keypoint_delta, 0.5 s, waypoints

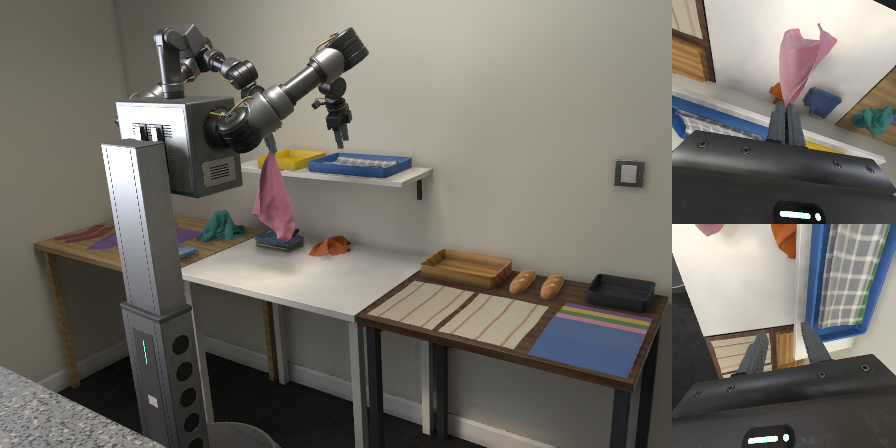R 6 333 2121, 13 94 31, 35 -34 87, 46. L -249 360 2186, 23 96 15, -85 12 51, 2. Base. Camera 1645, -2 29 96, 100 6 0

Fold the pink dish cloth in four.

R485537471460494520466500506 L500500500504499498496500502 B500500500
